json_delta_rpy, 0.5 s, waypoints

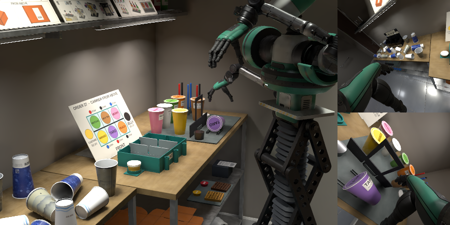R -19 -648 174, -24 -19 -95, 75 -66 -6, 96, tips 15 -17 120, 21 110 121, 4 111 123, -12 112 119, -29 109 99. L 412 180 530, 0 0 -100, -100 0 0, 96, tips 15 12 123, 21 -106 124, 4 -106 125, -13 -107 122, -28 -104 102. Base. Camera 1138 1480 754, -35 -90 -26, -93 37 -1

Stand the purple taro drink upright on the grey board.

{"right": {"position": {"x": 61.8, "y": 58.8, "z": -29.8}, "rotation": {"roll": -19.5, "pitch": 21.6, "yaw": -10.5}, "thumb": {"thumb_x": 0.0, "thumb_y": -0.1, "thumb_z": 0.0}, "index": {"index_x": 0.0, "index_y": 0.2, "index_z": -0.1}, "middle": {"middle_x": 0.0, "middle_y": 0.2, "middle_z": 0.0}, "little": {"little_x": 0.6, "little_y": -0.6, "little_z": -0.3}}, "left": {"position": {"x": -0.1, "y": -1.1, "z": 0.2}}, "base": {"forward": 0.1, "left": -0.2, "turn_left": 0.0}}
